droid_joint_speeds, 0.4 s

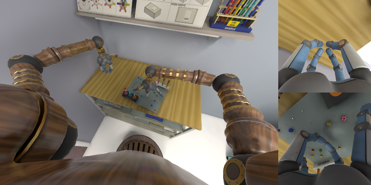R joints 24 74 -103 104 71 -82 86, 578 27 877, 0 0 -100, 100 -5 0, 6, tips 0 -13 163, 134 0 168, 0 13 163, -136 0 166. L joints 61 84 -98 89 84 -81 101, 715 445 961, 0 0 -100, -32 -95 0, 19, tips 0 20 179, 20 0 179, 0 -19 179, -19 0 179. Torso joints 388. Base. Camera 107 16 1619, 53 10 -84, 19 -98 0

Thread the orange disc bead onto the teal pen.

[-0.08, 0.27, 0.28, 0.18, 0.31, -0.24, -0.19, 1.00, 0.000, 0.000, 0.000, -0.001, 0.000, 0.003, 0.000, 0.000, 0.000, -0.007, 0.000, -0.007, 0.00, 0.00, 0.00, 0.00, 0.00, 0.00, 0.00, 0.90, 0.000, 0.000, 0.000, 0.000, 0.000, 0.000, 0.000, 0.000, 0.000, 0.000, 0.000, 0.000, 0.000, 0.000, 0.000, 0.000]
